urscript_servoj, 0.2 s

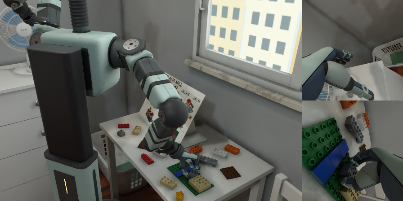R joints 117 131 -23 116 -66 45 -147, 82 -451 25, -24 -34 -91, 81 -59 1, 26, tips 13 19 104, 20 57 105, 6 58 105, -8 36 47. L joints 157 -2 -95 132 -73 -26 -45, 275 429 467, 0 0 -100, -100 0 0, 81, tips 13 10 103, 18 -89 104, 3 -90 105, -11 -90 102. Torso joints 798. Base. Camera -792 -671 792, 82 38 -43, 41 -91 -1
servoj([2.0438, 2.2880, -0.4075, 2.0161, -1.1460, 0.7878, -2.5729]) # right
rq_move(172) # right
set_thumb([0.013, 0.019, 0.104]) # right
set_index([0.020, 0.057, 0.105]) # right
set_middle([0.006, 0.058, 0.105]) # right
set_ring([-0.008, 0.036, 0.047]) # right
servoj([2.7436, -0.0400, -1.6615, 2.3001, -1.2757, -0.4571, -0.7821]) # left
rq_move(0) # left
set_thumb([0.013, 0.010, 0.103]) # left
set_index([0.018, -0.089, 0.104]) # left
set_middle([0.003, -0.090, 0.105]) # left
set_ring([-0.011, -0.090, 0.102]) # left
set_torso([0.798])
set_base([0.000, 0.000, 0.0000])

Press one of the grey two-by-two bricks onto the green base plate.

servoj([2.0512, 2.2913, -0.4114, 2.0014, -1.1327, 0.7849, -2.5611]) # right
rq_move(219) # right
set_thumb([0.017, 0.049, 0.092]) # right
set_index([0.018, 0.042, 0.100]) # right
set_middle([0.005, 0.045, 0.100]) # right
servoj([2.7441, -0.0435, -1.6617, 2.3008, -1.2760, -0.4583, -0.7802]) # left
set_base([0.000, 0.000, 0.0002])
